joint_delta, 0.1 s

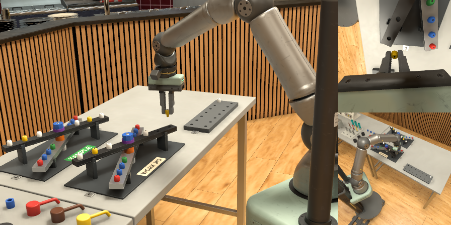R joints -26 26 -14 93 7 62 62, 552 141 925, 0 0 -100, 79 61 0, 15. Torso joints 409. Base. Camera -646 965 1422, 78 -54 -33, -58 -81 -4

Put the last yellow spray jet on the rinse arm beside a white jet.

R456488509512495499552485 B500500500
